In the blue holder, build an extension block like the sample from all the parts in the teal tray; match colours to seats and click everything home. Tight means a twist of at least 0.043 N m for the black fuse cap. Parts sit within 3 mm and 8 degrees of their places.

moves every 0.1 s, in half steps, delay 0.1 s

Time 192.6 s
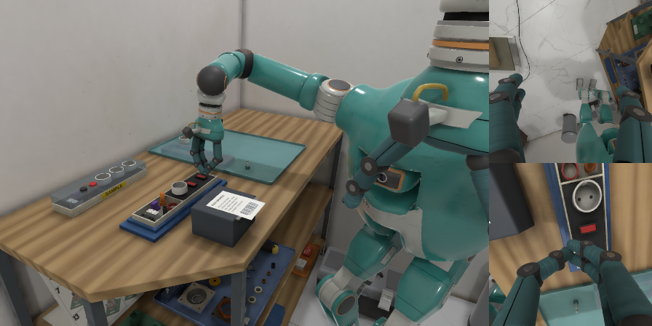C525 R477591440491600500422492562000t500495645i512503646m488504646e502533512 L540544306500600500449500586126t500575645i512426647m488426647e612505303

R450484439492512507500
R443490431491514509500
R445496432491514509500
R450504436491512509500
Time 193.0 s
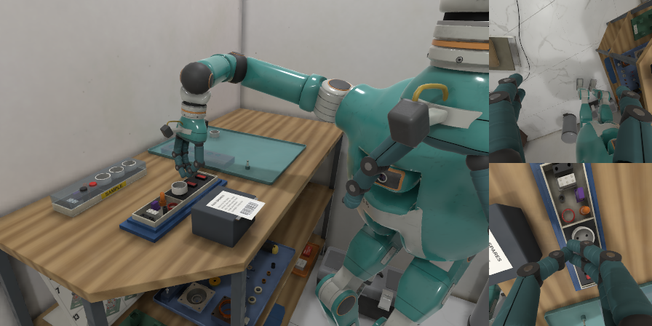C525 R466588426486599496428493569000t500495645i512503646m488504646e495535501 L540544306500600500449501586126t500575645i512426647m488426647e612505303

R458512447494508508500e483506455
R466518458495506506500
R478522473
R491524487499502502500
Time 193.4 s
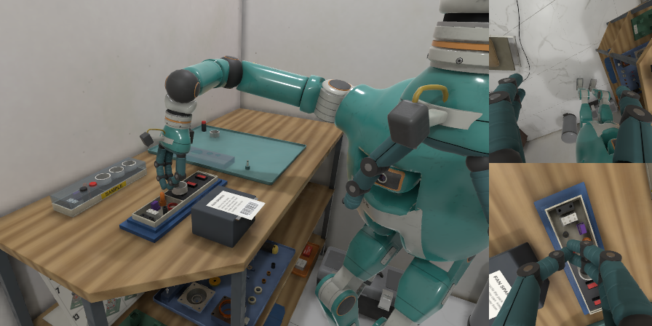C525 R457592415481598492433493574000t500495645i512503646m488504646e491538490 L540544306500600500449500586126t500575645i512426647m488426647e612506303

R497516496
R500506500
hold
hold
R511500517500498500500
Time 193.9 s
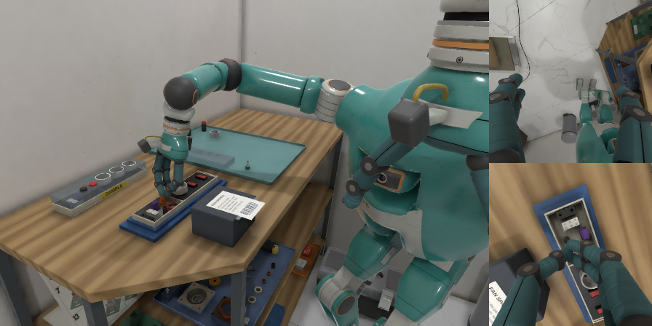C525 R456594414481598493433493574000t500495645i512503646m488504646e490539489 L540544306500600500449500586126t500575645i512426647m488426647e612506303

R524498537500492500500t500499500i500502500m500502500
R536496557501476498500t500493500i500508500m500507500
R544496572502458496500t500489501i500512501m500511501
R550498582504444497500t500489501i500511501
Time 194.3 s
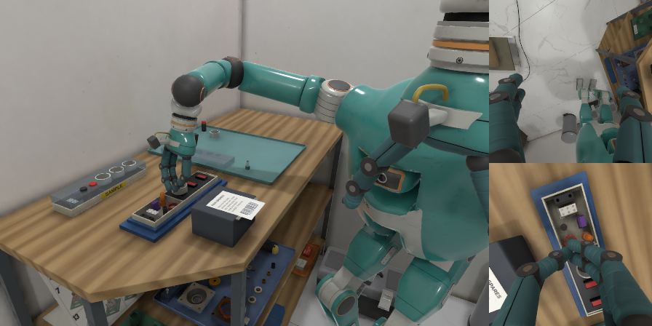C525 R461594421482598491427493568000t500493645i512505646m488506646e493538497 L540544306500600500449500586126t500575645i512426647m488426647e612506303

R554496584504434497500
R554496584506430496500t500497500m500503500
R554496584506430496500
R554498584507430499500
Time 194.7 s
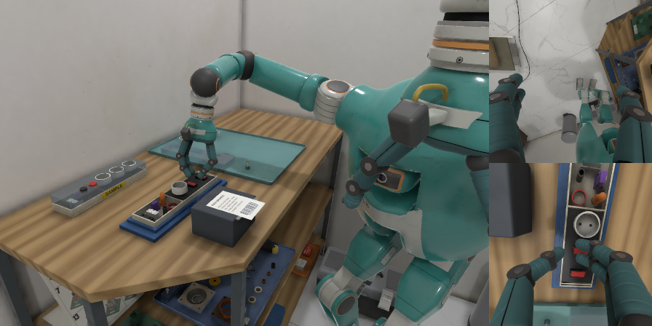C525 R472593439488598487404492528015t500483646i512515647m488515647e505534516 L540544306500600500449500586126t500575645i512426647m488426647e612506303

R553498585507428499500
R553498585507428499500
R554498584506430501500
R554498584506430501500e585484548
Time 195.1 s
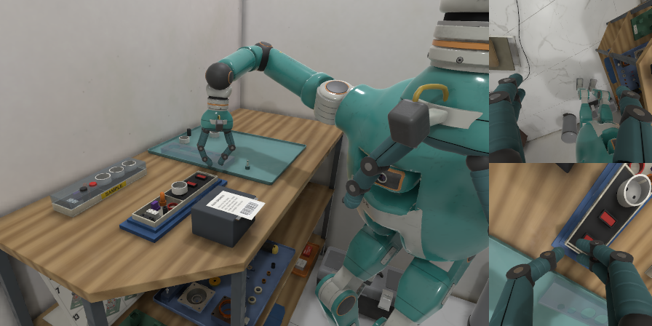C525 R484593457495599488403492476016t500483646i512516647m488516647e521528530 L540544306500600500449500586126t500575645i512426647m488426647e612506303

R554498584506428501500e587490545
R555500577505432503500e594492541
R557502572504438502500e594494532
R555504560504454502500
